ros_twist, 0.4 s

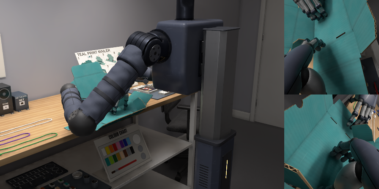R 465 -47 878, 13 2 -99, -5 100 1, 70, tips 15 4 124, 21 90 126, 4 89 125, -12 90 121, -27 91 108. L 447 212 873, 14 4 -99, -29 96 0, 96, tips 14 36 106, 22 -130 107, 4 -130 109, -13 -131 104, -31 -125 83. Base. Camera -639 1066 1418, 62 -73 -28, -76 -65 -1

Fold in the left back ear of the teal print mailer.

right_twist: {linear: {x: 0.000, y: 0.000, z: 0.000}, angular: {x: 0.00, y: 0.00, z: 0.00}}
right_gripper: {position: 0.067}
right_thumb: {thumb_x: 0.000, thumb_y: 0.000, thumb_z: 0.000}
right_index: {index_x: 0.000, index_y: 0.000, index_z: 0.000}
right_middle: {middle_x: 0.000, middle_y: 0.000, middle_z: 0.000}
right_ring: {ring_x: 0.000, ring_y: 0.000, ring_z: 0.000}
right_little: {little_x: 0.000, little_y: 0.000, little_z: 0.000}
left_twist: {linear: {x: 0.003, y: -0.119, z: -0.014}, angular: {x: 0.01, y: -0.03, z: 0.01}}
left_gripper: {position: 0.096}
left_thumb: {thumb_x: 0.000, thumb_y: 0.000, thumb_z: 0.000}
left_index: {index_x: 0.000, index_y: 0.000, index_z: 0.000}
left_middle: {middle_x: 0.000, middle_y: 0.000, middle_z: 0.000}
left_ring: {ring_x: 0.000, ring_y: 0.000, ring_z: 0.000}
left_little: {little_x: 0.000, little_y: 0.000, little_z: 0.000}
cmd_vel: {linear: {x: 0.000, y: 0.000}, angular: {z: 0.000}}
